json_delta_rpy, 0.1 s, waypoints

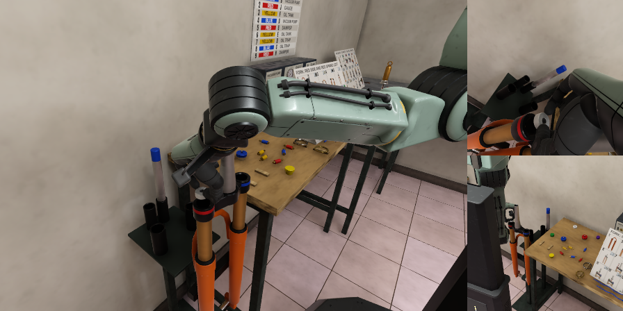R 521 194 309, -7 -25 -97, 93 -37 3, 10, tips 23 35 129, 24 75 131, 8 54 76, -13 52 68. Base. Camera 300 551 622, 35 -80 -48, -91 -42 3

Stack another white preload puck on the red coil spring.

{"arm": {"position": {"x": -3.0, "y": 0.6, "z": -3.6}, "rotation": {"roll": 0.2, "pitch": 0.3, "yaw": 0.0}, "grip": 0.00, "thumb": {"thumb_x": 0.3, "thumb_y": 4.9, "thumb_z": -2.4}, "index": {"index_x": 1.2, "index_y": -6.1, "index_z": -3.3}, "middle": {"middle_x": 0.0, "middle_y": -0.8, "middle_z": 0.6}, "ring": {"ring_x": 0.0, "ring_y": -0.6, "ring_z": 0.3}}}
